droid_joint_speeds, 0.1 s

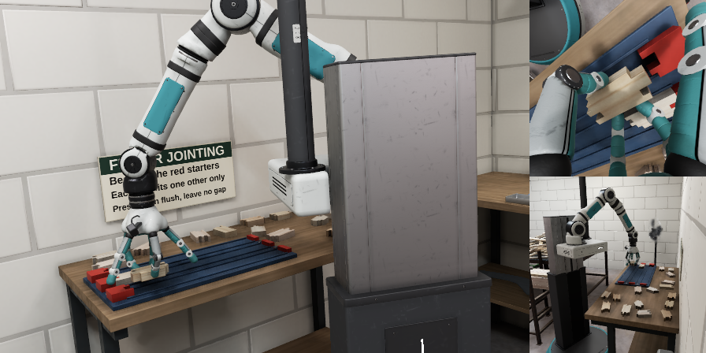R joints -76 43 103 0 33 51, 185 515 62, 0 1 -100, 90 43 0, 47, tips 0 -31 147, 101 -33 139, 19 26 147, -18 25 147, -101 -33 139. Torso joints 785. Base. Camera -995 413 439, 98 -16 -15, -17 -98 -7

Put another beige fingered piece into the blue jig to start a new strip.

[-0.02, 0.07, -0.11, 0.01, 0.09, 0.06, 0.79, 0.000, 0.000, 0.000, 0.000, 0.000, 0.000, 0.000, 0.000, 0.000, 0.000, 0.000, 0.000, 0.000, 0.000, 0.000, -0.001, 0.000, 0.000, 0.00]
